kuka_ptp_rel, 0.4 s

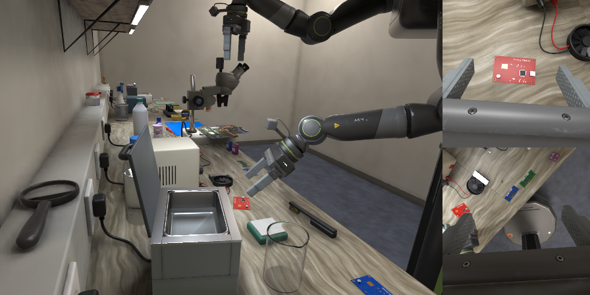R joints 62 -21 57 -4 -116 29, 595 69 1148, 0 0 -100, 0 -100 0, 110. L joints -14 2 91 -20 -36 -149, 425 318 824, 64 26 -72, 37 -93 0, 102. Torso joints 905. Camera 223 974 1124, 39 -87 -29, -91 -42 4

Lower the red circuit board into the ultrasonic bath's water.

L: PTP_REL {A1 0.50, A2 0.17, A3 -1.18, A4 -0.24, A5 0.58, A6 0.53}
